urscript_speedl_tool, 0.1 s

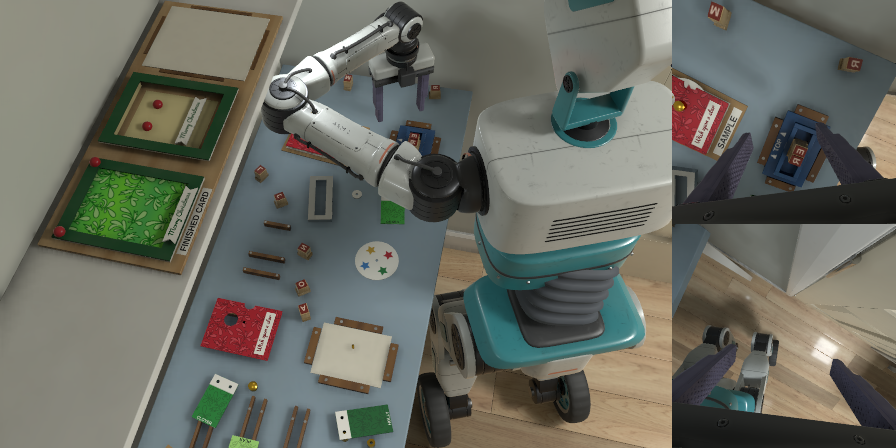R 532 1043 967, 0 100 0, 99 0 16, 128. L 73 1226 1033, 0 100 0, 96 0 28, 86. Base. Camera 1313, -5 86 51, 100 6 0

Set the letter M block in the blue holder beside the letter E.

speedl(in_tool([0.000, 0.000, 0.000, 0.00, 0.00, 0.00]), a=5) # right
rq_move(0) # right
speedl(in_tool([0.105, -0.034, -0.005, 0.00, -0.01, -1.52]), a=5) # left
rq_move(84) # left
set_base([0.000, 0.000, 0.00])
